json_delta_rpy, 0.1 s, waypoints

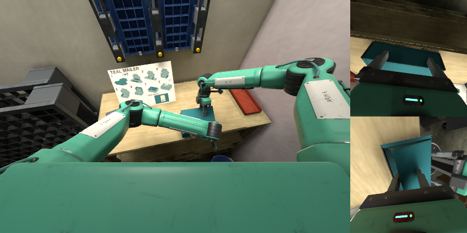R 560 -181 127, -34 -6 -94, -93 -17 34, 45. L 435 -163 74, 37 6 -93, -17 99 0, 110. Base. Head 0 57. Camera 125 -2 758, 54 0 -84, 0 -100 0

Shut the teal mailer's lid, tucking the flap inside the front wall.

{"right": {"position": {"x": 5.1, "y": 1.3, "z": -14.2}, "rotation": {"roll": -0.7, "pitch": 5.2, "yaw": 0.0}, "grip": 0.40}, "left": {"position": {"x": 1.9, "y": 1.3, "z": -0.9}, "rotation": {"roll": 0.1, "pitch": -0.4, "yaw": 0.3}}, "base": {"forward": 0.1, "left": 0.0, "turn_left": 0.0}}
